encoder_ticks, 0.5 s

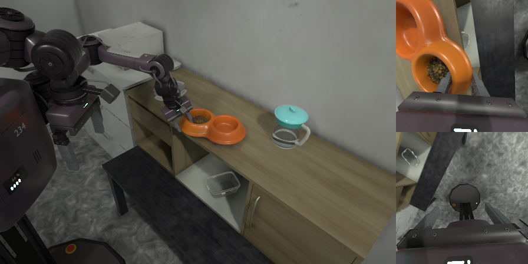R joints 164 12 -108 108 -61 68 -167, 307 21 1122, 0 0 -100, 0 -100 0, 110. L joints 98 96 -101 110 -74 -16 48, 414 510 818, 27 19 -95, -77 -55 -33, 48. Torso joints 609. Camera 621 -394 1537, -13 76 -63, 99 17 1
3913,2187,823,3276,1359,2821,148,110,3157,3138,903,3298,1202,1864,2591,48,609

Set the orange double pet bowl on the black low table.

3913,2188,823,3276,1359,2821,148,110,3160,3143,911,3313,1192,1862,2598,38,609
